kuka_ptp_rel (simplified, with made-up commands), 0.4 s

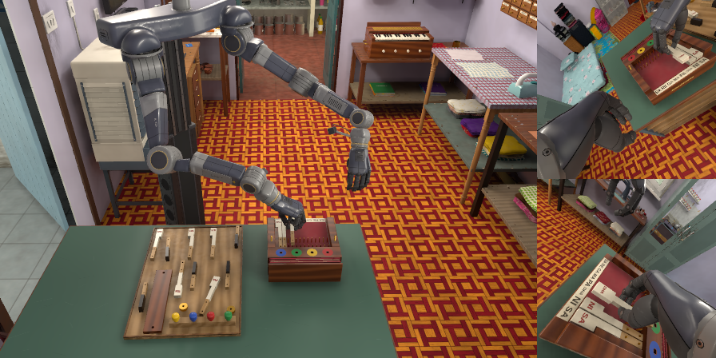R joints 21 37 -55 58 47 -44 -27, 594 -63 931, 6 5 -100, 74 67 7, 8, tips 15 35 124, 23 58 125, 7 57 125, -10 43 56, -22 42 51. L joints 23 63 -62 31 79 -62 -52, 647 198 990, -13 5 -99, -64 76 12, 20, tips 15 -29 124, 21 -64 125, 4 -64 126, -12 -65 122, -28 -67 109. Torso joints 778. Base. Camera 1282 -954 1890, -55 62 -56, 75 67 0

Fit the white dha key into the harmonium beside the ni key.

R: PTP_REL {A1 -0.15, A2 -0.18, A3 -0.03, A4 -1.01, A5 1.23, A6 1.05, A7 -2.41}
R: GRIP(0.0)
L: GRIP(19.7)
